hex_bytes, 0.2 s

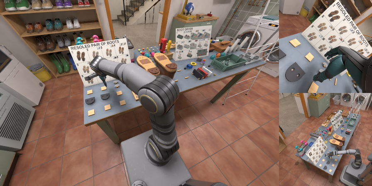R -232 425 462, 0 100 2, -38 -2 92, 67, tips 13 -1 105, 18 79 105, 3 79 106. Base. Head -22 50. Camera 552, 0 77 64, 100 0 0

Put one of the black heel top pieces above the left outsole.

A227AA90080080E81D281800800800800800800800800800800800800800800
